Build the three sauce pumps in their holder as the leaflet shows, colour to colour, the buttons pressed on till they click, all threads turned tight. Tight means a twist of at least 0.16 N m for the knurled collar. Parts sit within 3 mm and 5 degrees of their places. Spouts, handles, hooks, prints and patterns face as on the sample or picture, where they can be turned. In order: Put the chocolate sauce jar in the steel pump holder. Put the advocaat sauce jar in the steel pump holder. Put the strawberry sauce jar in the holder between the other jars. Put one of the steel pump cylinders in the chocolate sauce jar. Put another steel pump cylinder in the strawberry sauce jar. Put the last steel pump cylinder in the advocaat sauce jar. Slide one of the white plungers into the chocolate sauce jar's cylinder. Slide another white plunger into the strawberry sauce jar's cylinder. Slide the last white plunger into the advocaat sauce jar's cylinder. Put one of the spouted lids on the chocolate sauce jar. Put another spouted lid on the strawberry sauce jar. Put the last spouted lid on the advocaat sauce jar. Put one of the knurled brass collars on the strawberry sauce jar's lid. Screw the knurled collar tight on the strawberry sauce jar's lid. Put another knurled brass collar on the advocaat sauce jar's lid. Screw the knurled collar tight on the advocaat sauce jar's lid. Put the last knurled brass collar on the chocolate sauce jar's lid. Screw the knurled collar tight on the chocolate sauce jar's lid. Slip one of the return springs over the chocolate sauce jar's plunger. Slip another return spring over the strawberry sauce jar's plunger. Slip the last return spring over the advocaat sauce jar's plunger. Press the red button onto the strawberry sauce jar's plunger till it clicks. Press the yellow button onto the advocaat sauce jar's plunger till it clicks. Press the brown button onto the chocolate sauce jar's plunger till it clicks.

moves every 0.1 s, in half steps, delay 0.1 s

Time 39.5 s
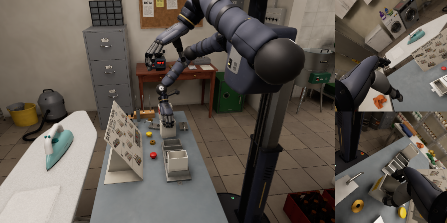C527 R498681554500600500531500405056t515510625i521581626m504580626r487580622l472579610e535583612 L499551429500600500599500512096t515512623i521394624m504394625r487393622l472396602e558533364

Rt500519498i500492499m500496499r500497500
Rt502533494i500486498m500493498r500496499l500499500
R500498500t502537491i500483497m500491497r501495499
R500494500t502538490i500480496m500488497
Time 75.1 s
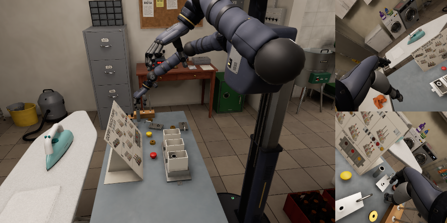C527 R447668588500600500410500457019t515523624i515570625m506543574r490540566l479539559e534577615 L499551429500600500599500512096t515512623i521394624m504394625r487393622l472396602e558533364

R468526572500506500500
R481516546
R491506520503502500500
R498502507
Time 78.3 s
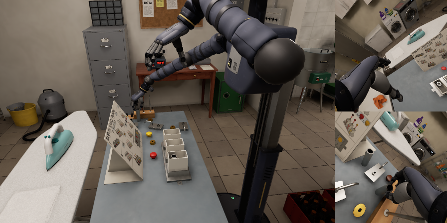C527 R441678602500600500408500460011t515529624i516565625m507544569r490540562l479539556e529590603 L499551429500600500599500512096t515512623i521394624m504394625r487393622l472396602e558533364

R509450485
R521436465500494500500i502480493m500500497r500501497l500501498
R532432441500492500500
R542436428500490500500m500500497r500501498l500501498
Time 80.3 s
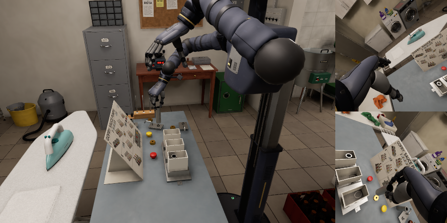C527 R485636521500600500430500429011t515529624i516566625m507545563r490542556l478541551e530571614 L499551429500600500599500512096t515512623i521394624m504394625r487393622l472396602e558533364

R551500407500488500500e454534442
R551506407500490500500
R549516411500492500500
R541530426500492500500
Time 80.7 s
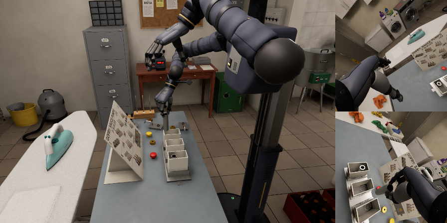C527 R495637500500600500436500423011t515529624i516566625m507545563r490542556l478541551e520579601 L499551429500600500599500512096t515512623i521394624m504394625r487393622l472396602e558533364

R529538446498494501500
R516532472498496501500
R507520492
R501508502
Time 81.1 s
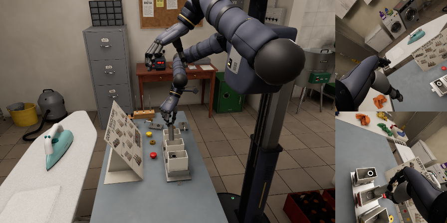C527 R501644490500600500439500421011t515529624i516566625m507545563r490542556l478541551e517588591 L499551428500600500599500512096t515512623i521394624m504394625r487393622l472396602e558533364

hold
hold
hold
R500506500
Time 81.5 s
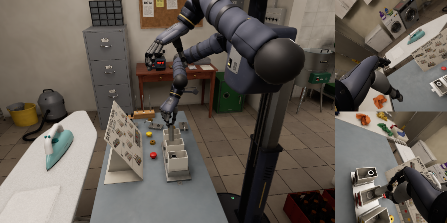C527 R501645491500600500439500421011t515529624i516566625m507545563r490542556l478541551e517589591 L499551429500600500599500512096t515512623i521394624m504394625r487393622l472396602e558533364

R500516503
R503530503500500503500
R504542505499500508500e513520500
R508554504499500511500e520528499
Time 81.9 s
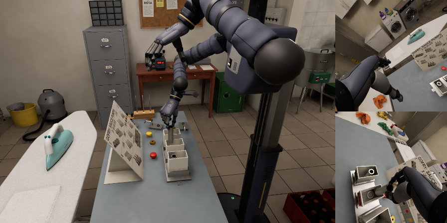C527 R501650491498600500439499421011t515529624i516566625m507545563r490542556l478541551e519590591 L499551429500600500599500512096t515512623i521394624m504394625r487393622l472396602e558533364

R510558502499500511500e527536499
R511560501497500513500e530538499
R510558502497500513500t503520493r499501500
R510550502499500511500
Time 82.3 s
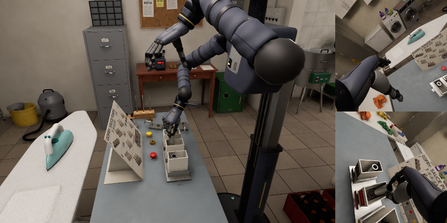C527 R502663491489599498440492421011t515529624i516566625m507545563r490542556l478541551e524597591 L499551428500600500599500512096t515512623i521394624m504394625r487393622l472396602e558533364

R507538502499500508500
R504528502499500506500
R504520502499500506500
R503514500
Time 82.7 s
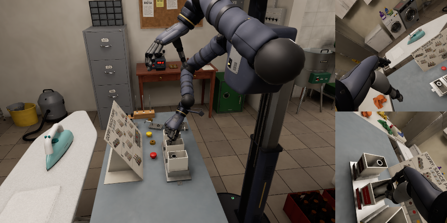C527 R503671492484599498440488421011t517529624i516566625m507545563r489543556l478541551e529603590 L499551429500600500599500512096t515512623i521394624m504394625r487393622l472396602e558533364

R503510500
R503506500
R506504501
R506502501t500519494
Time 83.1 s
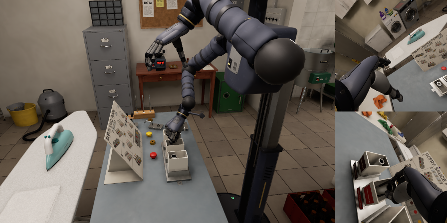C527 R504673492483598498440488421011t517529624i516566625m507545563r489543556l478541551e530605590 L499551429500600500599500512096t515512623i521394624m504394625r487393622l472396602e558533364

R506500501500500497500
R496500498501500489500
R485502497502500480500
R476502496502500478500
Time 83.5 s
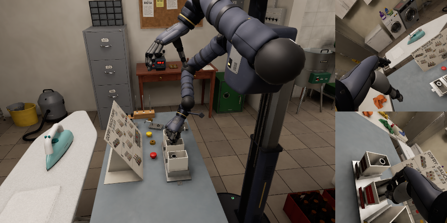C527 R504673492488599498440491421011t516529624i516566625m507545563r489543556l478541551e529604590 L499551429500600500599500512096t515512623i521394624m504394625r487393622l472396602e558533364

R476502496504500479500
R485500497
hold
R503498500
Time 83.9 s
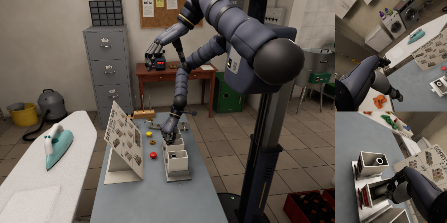C527 R500674491500600500439500421011t516529624i516566625m507545563r489543556l478541551e523600587 L499552428500600500599500512096t515512623i521394624m504394625r487393622l472396602e558533364

hold
hold
hold
R502504499t500510497i501490497
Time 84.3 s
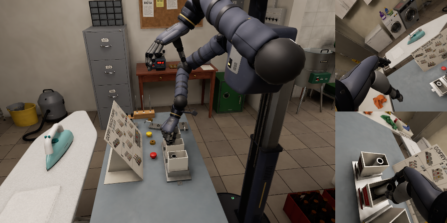C527 R501674491499600500439500421011t516529624i516566625m507545563r489543556l478541551e523600587 L499551429500600500599500512096t515512623i521394624m504394625r487393622l472396602e558533364

R503508500t500499500i500499500
R503506500t500498500i500501500
Rt500498500i500503500
Rt500498500i501503500
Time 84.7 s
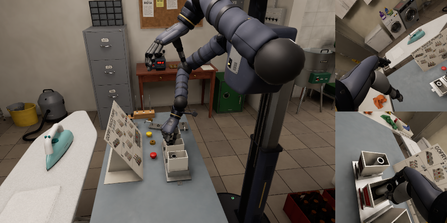C527 R501675491499600500439499421014t517527624i516567625m507545563r489543556l478541551e524601587 L499551429500600500599500512096t515512623i521394624m504394625r487393622l472396602e558533364

hold
Rt499497500i501503500
Rt498496500i500504500
hold
Ri500505500
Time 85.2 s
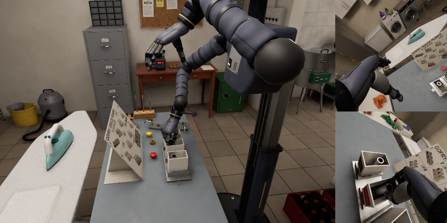C527 R501675491499600500439500421014t518527624i516567625m507545563r489543556l478541551e524601587 L499551429500600500599500512096t515512623i521394624m504394625r487393622l472396602e558533364

Rt497495500
R500498500i500506501
R500490500t496494500i500507501e493490501
R498474504t496494501e488480507
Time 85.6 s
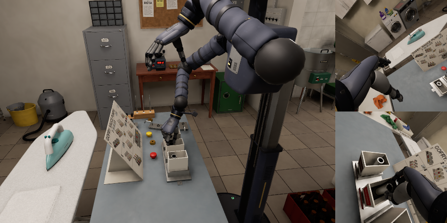C527 R501675491499600500439500421014t518527623i516568625m507545563r489543556l478541551e524601587 L499551429500600500599500512096t515512623i521394624m504394625r487393622l472396602e558533364

R494458512t497495501
R483450539499504498500t499501501i499497500m500499511r501497510l501498509
R469454574499512498500t501512498i500488498m500499509r501498508l501498507
R461462598500518500500t503520495i502480495m500500503r500499503l501500503
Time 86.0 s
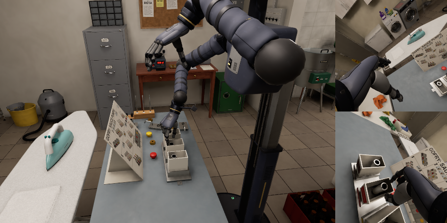C527 R499667495500600500438500422022t514522624i516573625m507544565r490542558l478540553e522595592 L499552428500600500599500512096t515512623i521394624m504394625r487393622l472396602e558533364

R459472605502522499500t501498500i500501500m500500502r500500502l500500502
R457478606500526500500e534450565
R460484607500528500500t499488503
R460492607500528500500i499504501m500500502r500500502
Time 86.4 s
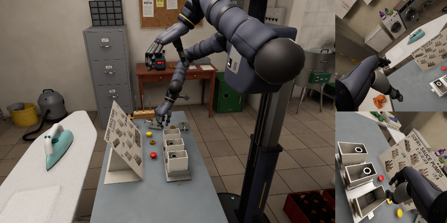C527 R491660517500600500426500433012t516528623i516567624m507543572r490540564l479539558e529585607 L499551429500600500599500512096t515512623i521394624m504394625r487393622l472396602e558533364

R461498608502530499500
R463506610502528499500
R463514610500526500500
R457520606500520500500
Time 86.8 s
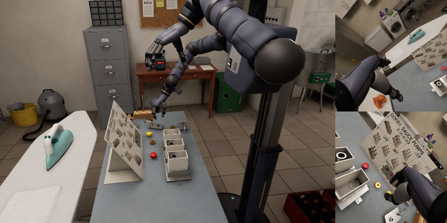C527 R482660541500600500413500450019t515523625i515571625m507543574r490540566l479539559e538577617 L499551428500600500599500512096t515512623i521394624m504394625r487393622l472396602e558533364

R451524601500514500500
R435526588500508500500e489484499
R418524571
R399518543
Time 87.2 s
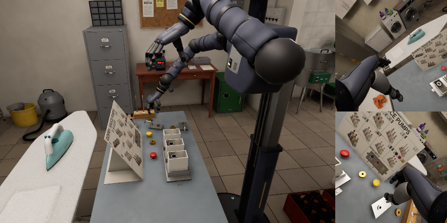C527 R471665563501600500408501461019t515523625i515571625m507543574r490540566l479539559e541573620 L499551429500600500599500512096t515512623i521394624m504394625r487393622l472396602e558533364

R390516517
R389516497
R393518486
R415520481
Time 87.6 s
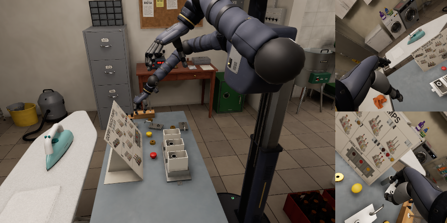C527 R448669568501600500408501461019t515523625i515571625m507543574r490540566l479539559e526574610 L499551429500600500599500512096t515512623i521394624m504394625r487393622l472396602e558533364

R445518485
R475514494
R492506499
hold
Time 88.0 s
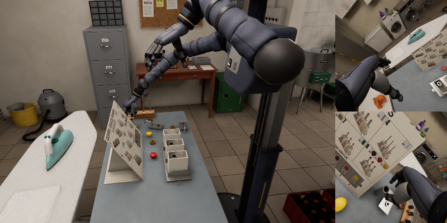C527 R435672565501600500408501461019t515523625i515571625m507543574r490540566l479539559e518579599 L499552428500600500599500512096t515512623i521394624m504394625r487393622l472396602e558533364

R501500502
hold
R500506500t500496500i500504500
R500516503
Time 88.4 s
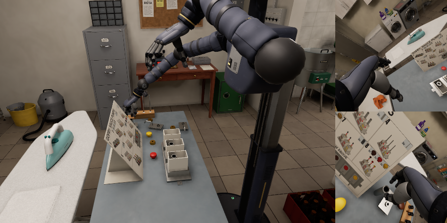C527 R435672565500600500408500461019t515523625i515571625m507543574r490540566l479539559e518579598 L499551429500600500599500512096t515512623i521394624m504394625r487393622l472396602e558533364

R500524503501500502500
R500526500
R502522499
R500514500
